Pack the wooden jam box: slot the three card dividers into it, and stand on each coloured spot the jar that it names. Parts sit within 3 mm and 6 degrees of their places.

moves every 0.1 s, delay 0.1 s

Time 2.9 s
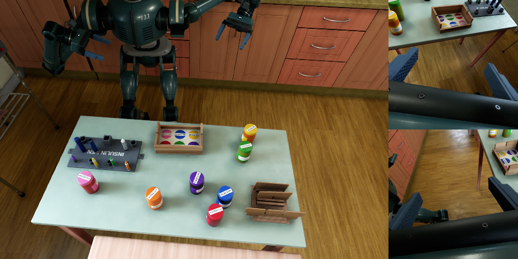C553 R405667486592539498500496400110e320707512 L538662494454554430416498554110e546655603

hold
R500498500 L500498500
R500494500e500494500 L500494500e500494500
R500488500e500488501 L500488500e500487500
R500482500e500482501 L500483500e500481500
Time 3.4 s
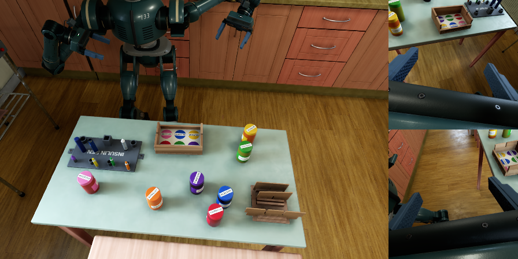C553 R405664486592539498500496400110e320704511 L538660494454554430416498554110e546652603

R500478500e500478500 L500478500e500479500
R500473500e500474497 L500473500e500476499
R500473500e500475497 L500473500e500477499
R500477500e500477499 L500477500e500479499
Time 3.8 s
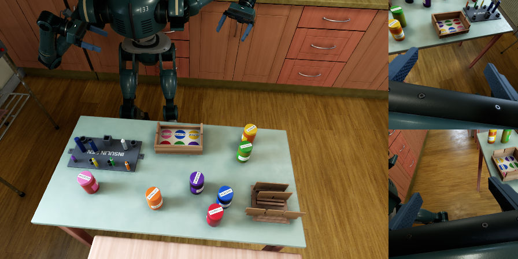C553 R405653486592539498500496400110e320694510 L538649494454554430416498554110e546643602

R500479500e500479500 L500479500e500479500
R500480500e500480501 L500480500e500479500
R500480500e500480501 L500480500e500479500
R500479500e500479500 L500479500e500479500
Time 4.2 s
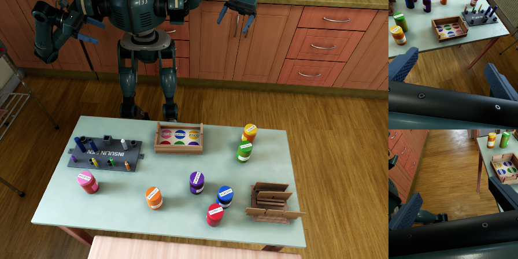C553 R405645486592539498500496400110e320685511 L538640494454554430416498554110e546634602

R500480500e500480500 L500480500e500479500
R500480500e500480500 L500479500e500479500
R500479500e500479500 L500479500e500479500
R500479500e500479500 L500479500e500479500
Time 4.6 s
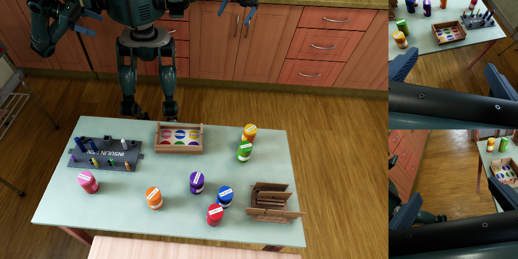C553 R405636486592539498500496400110e320677511 L538632494454554430416498554110e546625602

R500479500e500479500 L500479500e500479500
R500479500e500479500 L500479500e500480500
R500479500e500479500 L500479500e500479500
R500480500e500480501 L500480500e500479500
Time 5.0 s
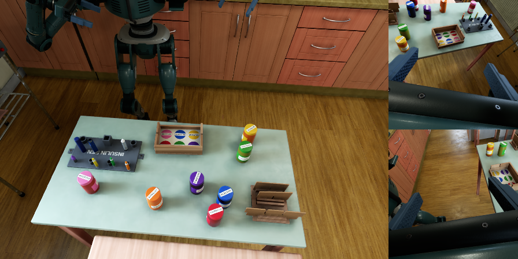C553 R405627486592539498500496400110e320668510 L538623494454554430416498554110e546616602

R500482500e500481502 L500482500e500479501
R500486500e499484504 L500486500e499481502
R500492500e499491503 L500492500e499488501
R500497500
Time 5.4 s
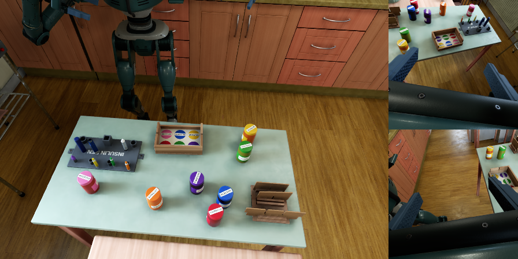C553 R405621486592539498500496400110e320661512 L538617494454554430416498554110e546609603

hold
hold
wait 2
B500501499
B501503498
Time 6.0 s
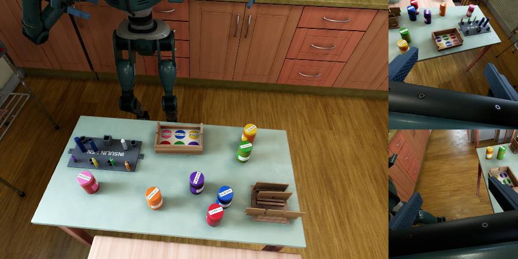C553 R405621486592539498500496400110e320661512 L538617494454554430416498554110e546609602

B503506497
B504509496
B505512495
B506515493
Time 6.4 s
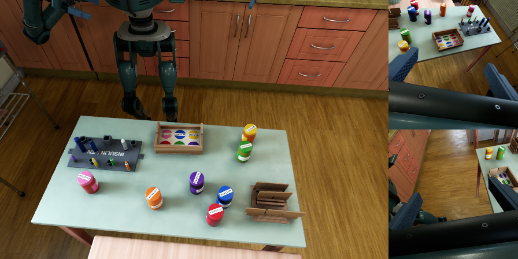C553 R407621485592539497499496400110e323661511 L540617492453554430416498555110e550609600

B508517492
B509519491
B510522490
B510524488
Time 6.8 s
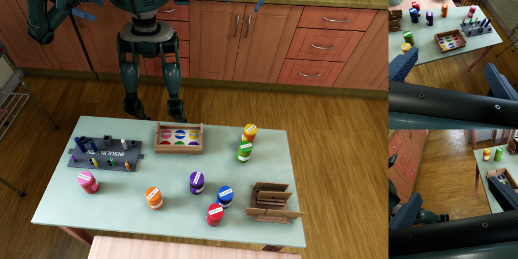C553 R412621482592539495496496400110e329661510 L545617486451554431418498557110e559609593

B511526487
B512528486
B513531486
B514532485
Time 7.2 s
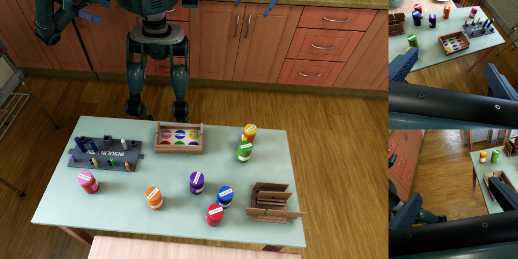C553 R420621478592539492492496400110e339661509 L553617476449554433420498560110e571609583

B515534484
B516535483
B516537482
B517538482
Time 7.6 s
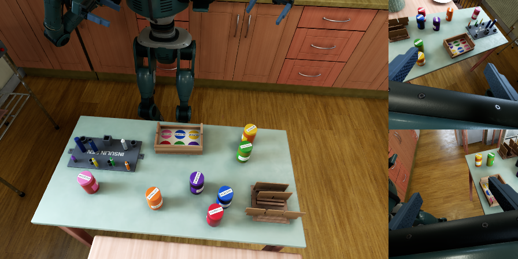C553 R430621472591539487488496401110e350661507 L563617464446554436423498564110e586609569

B517539481
B518540481
B518540480
B518541480
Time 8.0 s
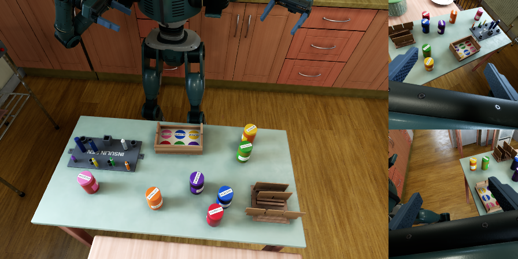C553 R441621465590539482482496402110e363661504 L573617449442554439426498568110e602609552

B518541480
B519542480
B519541480
B518541480
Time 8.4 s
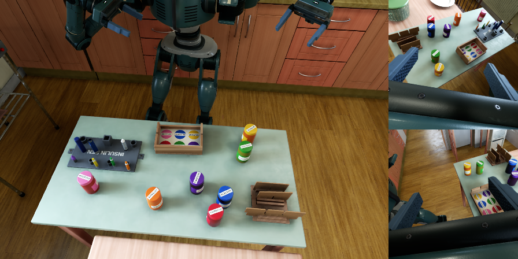C553 R452621456589539477477496403110e376661500 L583617433439554442431498572110e617609534

L500500500 B518541481
B518541481
B518540481
B517539481
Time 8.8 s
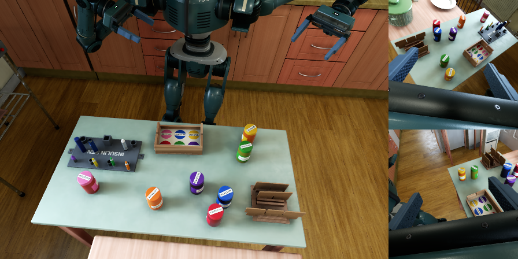C553 R462621447588539472471496404110e389661495 L591617416436554446435498576110e632609516

B517537482
B516536483
B515535483
B514534484
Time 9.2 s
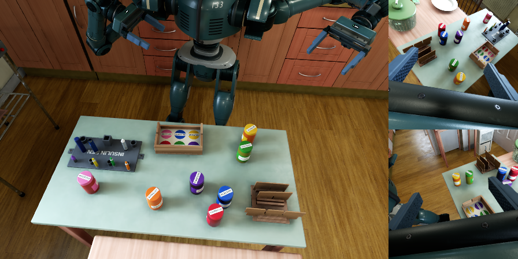C553 R471621438586539467466496406110e400661490 L598617401433554449439498579110e644609498

B514531485
B513530486
B512528486
B511526487
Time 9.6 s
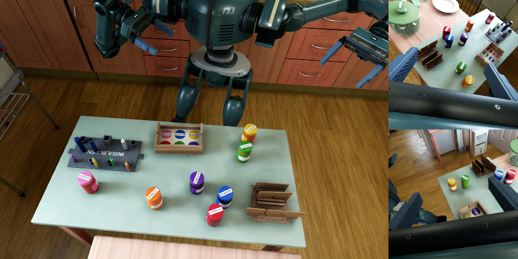C553 R478621431584539464462496408110e410661486 L604617388431554452442498582110e653609484

B511523489
B509521490
B508518491
B507516492
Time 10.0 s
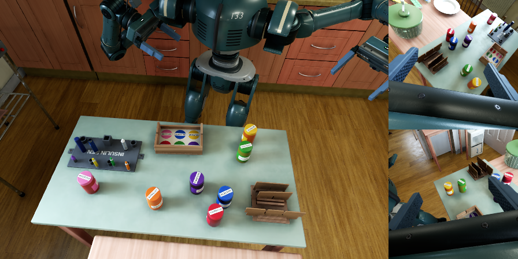C553 R482621425583539461459496409110e416661482 L607617378429554454445498583110e659609473

B506514494
B505511495
B503508496
B502505497
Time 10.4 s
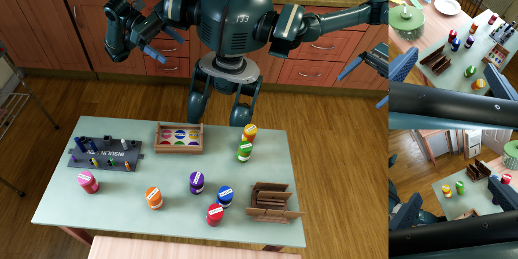C553 R485621422583539460458496409110e419661480 L609617373428554456446498584110e662609468

hold
hold
hold
L497505498500501499460
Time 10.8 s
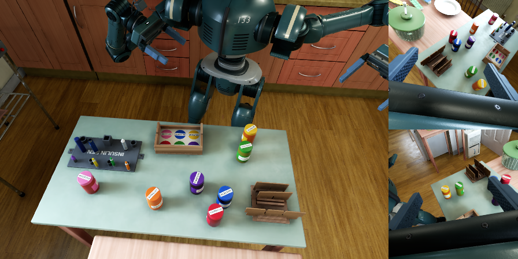C553 R486621421582539459457496410110e419661480 L609617372428554456447498585110e663609467

L494511494500502499460
L488522488501505497460
L484530484501507496460
L480537480501508495460
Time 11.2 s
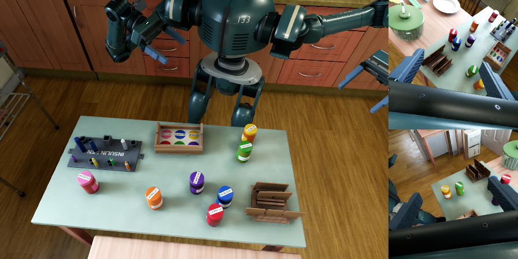C553 R486621421582539459457496410110e419661480 L606623368428556460451499587083e663610460

L478542478501509494460
L477544476501509494460
L477544476501509494463
L477543477501509494500
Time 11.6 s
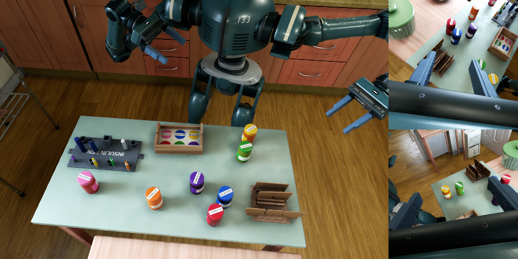C553 R486621421582539459457496410110e419661480 L597641359428563470463501593047e663613443

L477543477501509494500
L477544477501510494500
L477544476501510494500
L478543477501509494500
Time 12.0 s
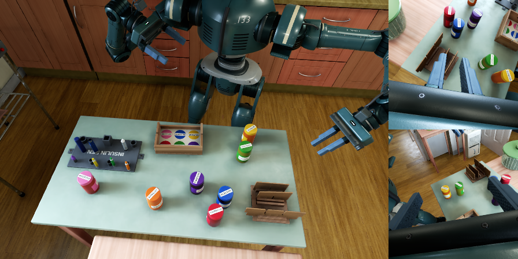C553 R486621421582539459457496410110e419661480 L587659349430569482477502597024e658621424

L477543477501509494500
L477543476501509494500
L478543476501509494500
L478544476500509494500
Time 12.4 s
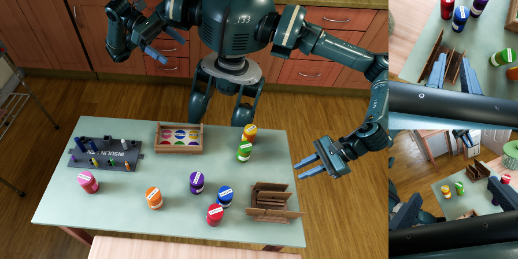C553 R486621421582539459457496410110e419661480 L577677339434575493491501600024e648634408

L478543477500509494500e465522468
L479540479501508494500
L482534481501507495500
L487525486500505496500
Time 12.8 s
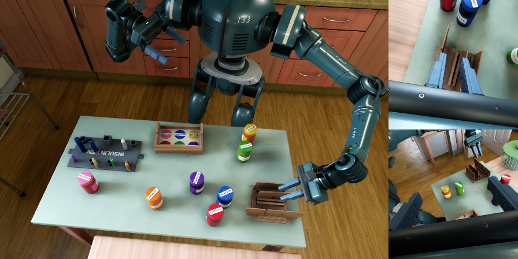C553 R486621421582539459457496410110e419661480 L568694330440580502503500600024e633643395

L492515491500503498500
L497507496500502499500
hold
hold
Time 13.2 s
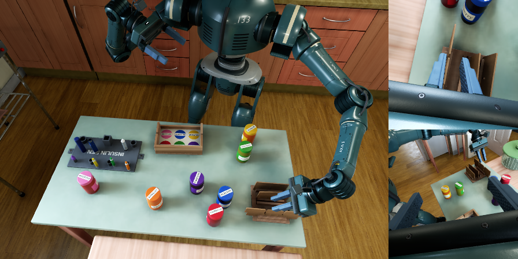C553 R486621421582539459457496410110e419661480 L565700327443582505508499600024e627645392

hold
L502504499500499500492
L504510498
L505518497
L505522497
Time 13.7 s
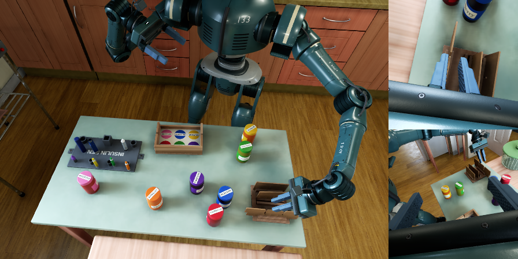C553 R486621421582539459457496410110e419661480 L566702327443582505508500600016e627646392

L504524498
L502522499
L500516500
L500509500499500500484
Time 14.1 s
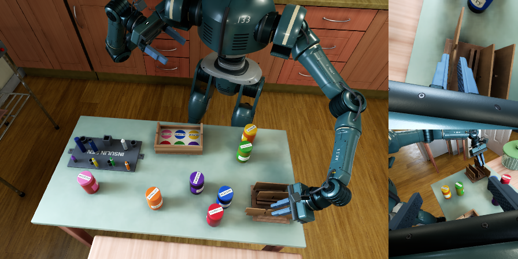C553 R486621421582539459457496410110e419661480 L568713326443582505508499600016e624650392

L500504500
L500503500
hold
hold
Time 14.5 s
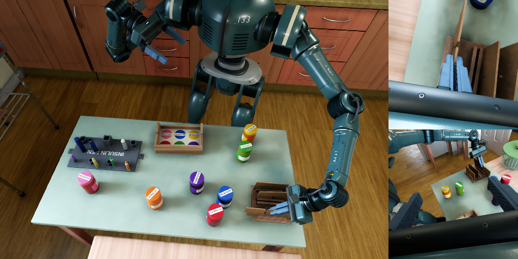C553 R486621421582539459457496410110e419661480 L568714326443582504508500600002e624651392

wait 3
L500495500
L500487500
L499473501
L497462503
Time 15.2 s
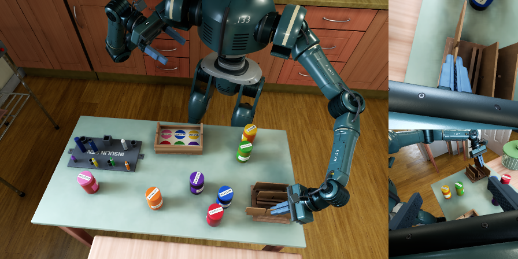C553 R486621421582539459457496410110e419661480 L568711326443582504508500600002e626648393

L492454509
L485452516501499500500
L475458525
L468469531
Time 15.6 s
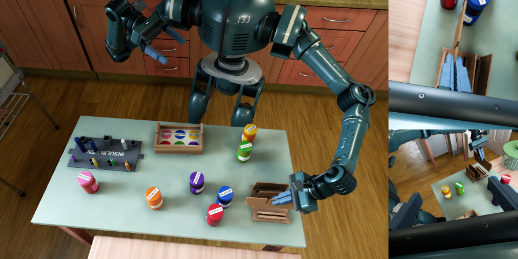C553 R486621421582539459457496410110e419661480 L563692331443582504507500600002e632641394

L462480536500500500500
L461488539
L459495540500499501500
L459499540
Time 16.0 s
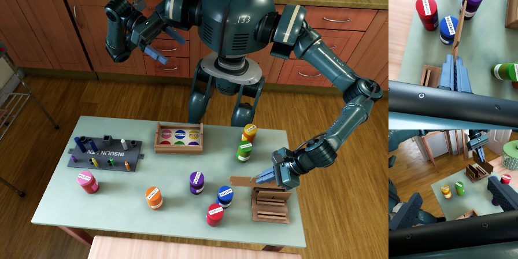C553 R486621421582539459457496410110e419661480 L548684346443582503506500600002e634640395

L459500541e491502494
L459500541e488502492
L459500541500499500500e484503490
L459500540e481506489
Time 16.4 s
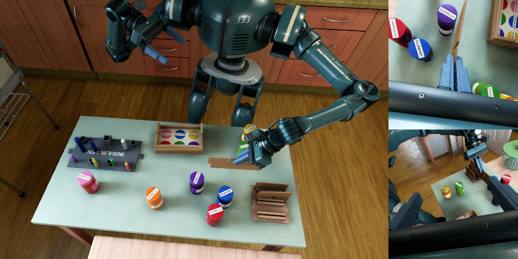C553 R486621421582539459457496410110e419661480 L530684363443582503505501600002e629641392

L460500539e477507488
L460500540e471508487
L459499540501499500500e467507486
L459500540
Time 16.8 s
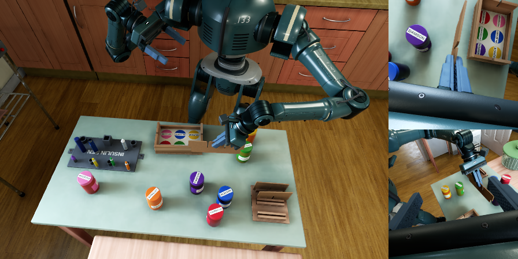C553 R486621421582539459457496410110e419661480 L513684379443582502505501600002e617644387

L459501540
L460503540
L460507539500499501500
L462513538
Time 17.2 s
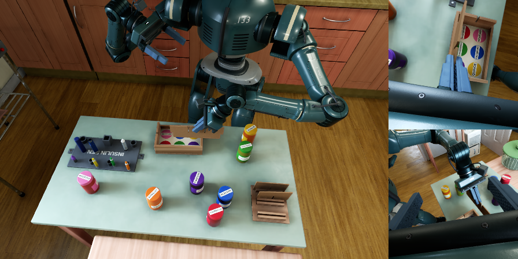C553 R486621421582539459457496410110e419661480 L496685396443582502504500600002e599649383

L467522532500499500500
L475528524
L486525514
L495518506
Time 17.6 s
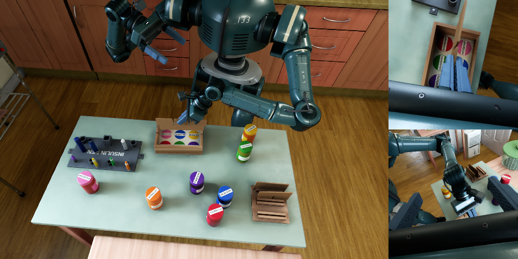C553 R486621421582539459457496410110e419661480 L483695408443582501503500600002e586657385

L499510501
hold
hold
hold
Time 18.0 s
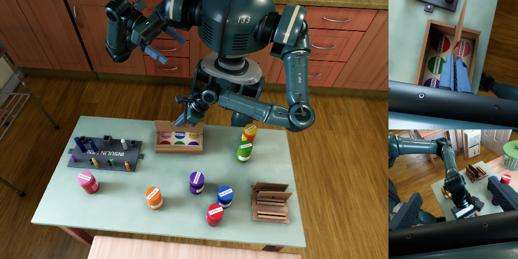C553 R486621421582539459457496410110e419661480 L483698409443582501502500600002e586658386

L500502500
L500506500
L500508500
L500509500
L500510500
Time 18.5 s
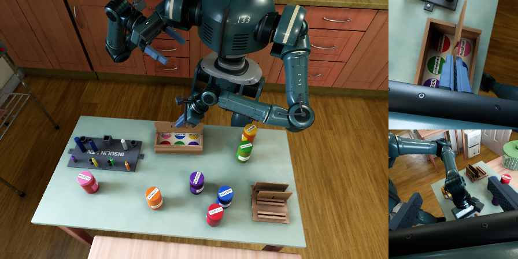C553 R486621421582539459457496410110e419661480 L483700409443582501503501600002e586660386

L500511500
L500513500
L500515500
L500517500
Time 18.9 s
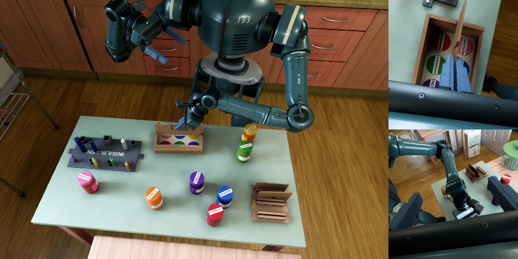C553 R486621421582539459457496410110e419661480 L483706409443582501503500600002e587662388

L500517500e501505503
L500514500e501503502
L500511500e501503502
L500509500e501504502
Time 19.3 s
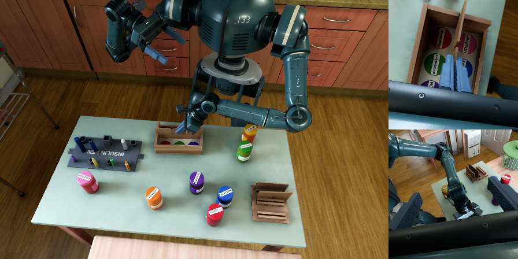C553 R486621421582539459457496410110e419661480 L483712409443582501503501600002e587664389

L500507500e501504502
L500504500e501502501
hold
hold
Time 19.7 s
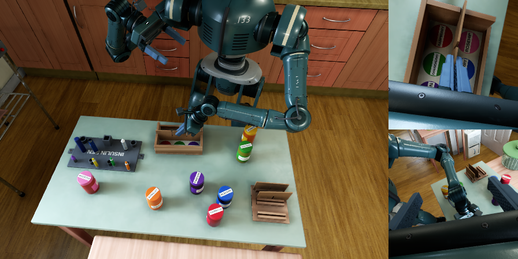C553 R486621421582539459457496410110e419661480 L483714409443582501503501600002e587665389

L500501500500499500514
hold
hold
hold
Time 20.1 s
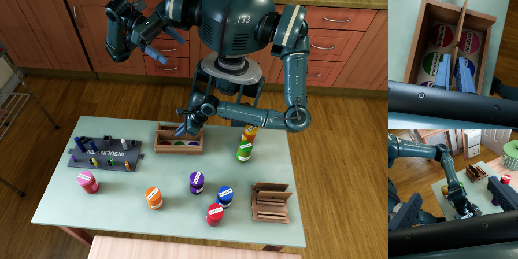C553 R486621421582539459457496410110e419661480 L483714409443582501502501600016e587665389

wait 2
L500494500
L501486500500501500508
L502472499
L506463496
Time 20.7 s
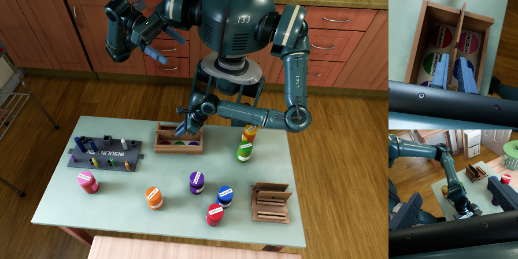C553 R486621421582539459457496410110e419661480 L483711409443582501503501600023e587663388

L518466487
L532476476
L542487470e548480497
L544494469e551482502
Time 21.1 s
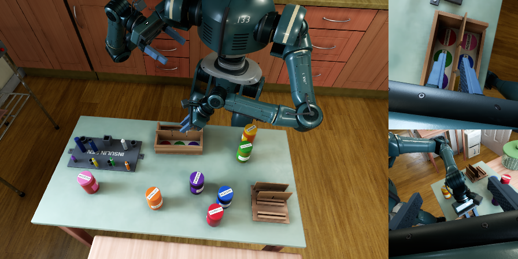C553 R486621421582539459457496410110e419661480 L492698402443582501502501600024e600655385

L545499468e550484507
L545500467e548484510
L545500468e545483513
L545500468e541483515
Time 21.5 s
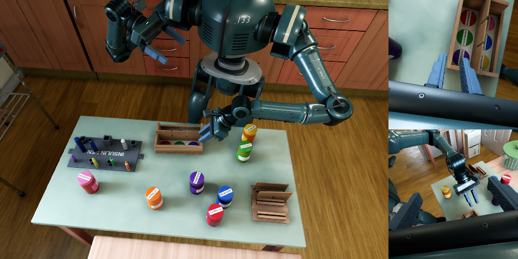C553 R486621421582539459457496410110e419661480 L511697389443582501503500600024e620648389

L545501468
L545501467
L544500468
L545500468
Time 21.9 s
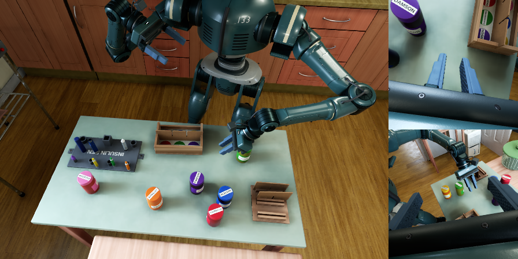C553 R486621421582539459457496410110e419661480 L530697375443582501502500600024e635642397

L545500468
L545501467
L545501467
L545501468
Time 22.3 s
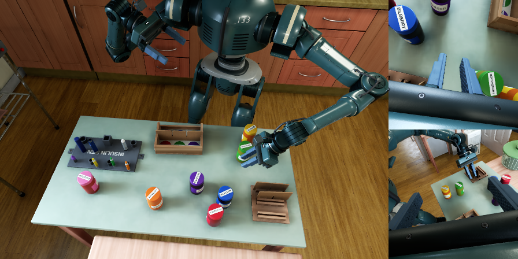C553 R486621421582539459457496410110e419661480 L549697362442582502502500600024e643638403

L545502468
L544504468
L540508471
L535511475
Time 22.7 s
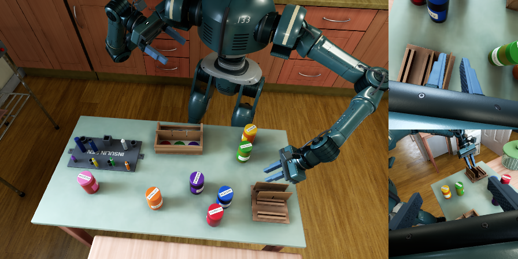C553 R486621421582539459457496410110e419661480 L568699349442582502503500600024e645637405

L524510482
L515508489
L507505495
hold
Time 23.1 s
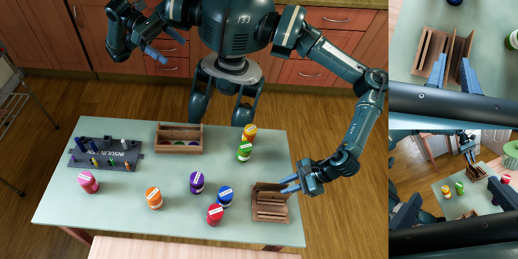C553 R486621421582539459457496410110e419661480 L577702342442582502503500600024e644638405

hold
hold
L500504500500500500492
L500509500
L500515500
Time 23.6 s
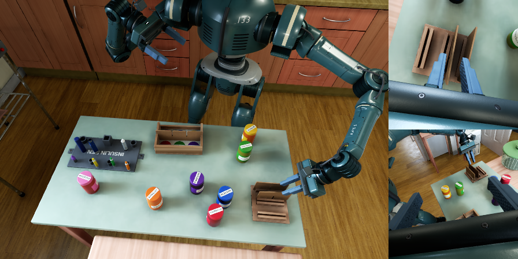C553 R486621421582539459457496410110e419661480 L577704342443582502503500600017e644639404

L500519500500499500500
L501521500e496504497
L500519500
L500512500
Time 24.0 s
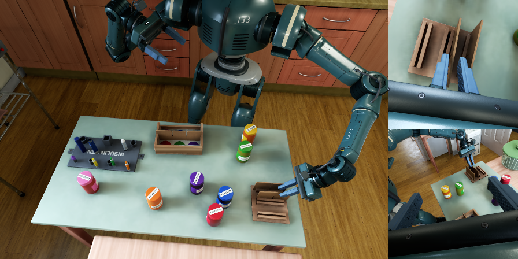C553 R486621421582539459457496410110e419661480 L578711342443582501502500600016e642641403

L500508501500500499484
L501504500
L500503499500500500500
hold
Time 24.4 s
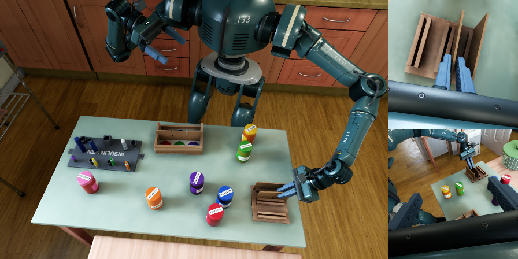C553 R486621421582539459457496410110e419661480 L577714342443582501502500600003e642642403

hold
hold
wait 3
Le500492498
hold
